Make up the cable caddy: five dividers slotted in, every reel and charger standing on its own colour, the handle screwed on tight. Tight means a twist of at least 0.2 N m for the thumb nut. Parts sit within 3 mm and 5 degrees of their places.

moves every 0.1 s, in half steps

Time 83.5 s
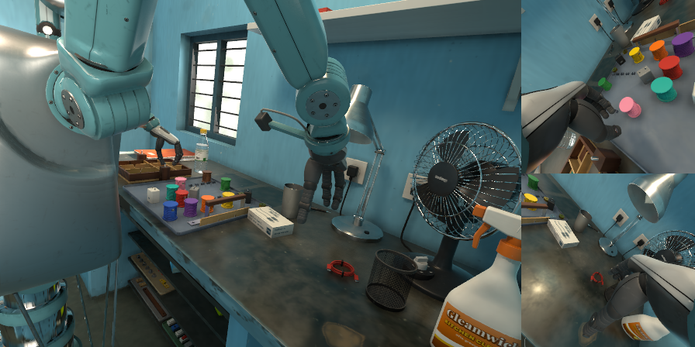C515 R534542363500600500560500580096t515488623i521606624m504606625e474449315 L422566501504600503402504479026t515473625i521433626m504433625e324533493

L564500417499540503500
L564500416498538501500
L562500416498538501500
L564500416498538501500
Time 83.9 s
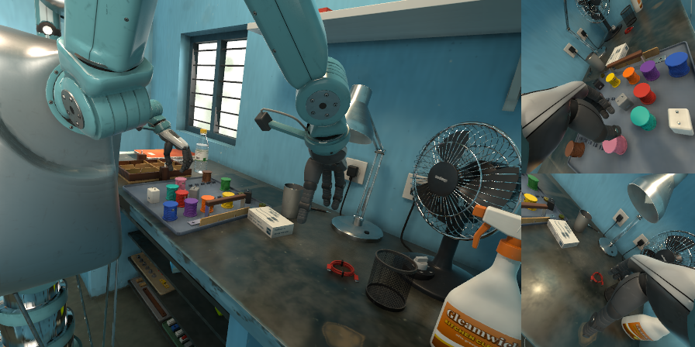C515 R534542363500600500560500580096t515488623i521606624m504606625e474449315 L436566483503600501400503508026t515473625i521433626m504433625e339537495

L564500416499538503500
L565500415501538502500
L567500412501538502500
L568500410498538501500
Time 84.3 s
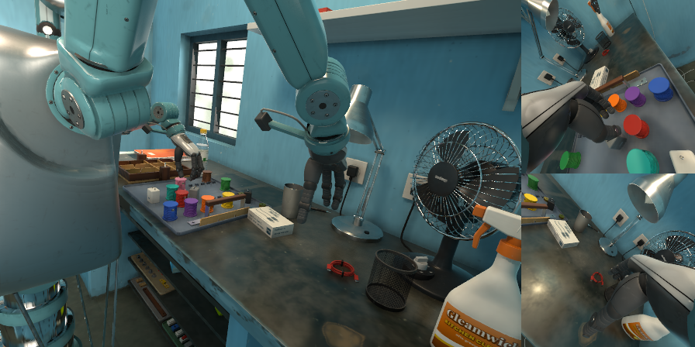C515 R534542363500600500560500580096t515488623i521606624m504606625e474449315 L450566464501600501407501536026t515473625i521433626m504433625e359540494

L568500410498536501500
L568500410500534500500
L569500409500532500500
L568504410500528500500
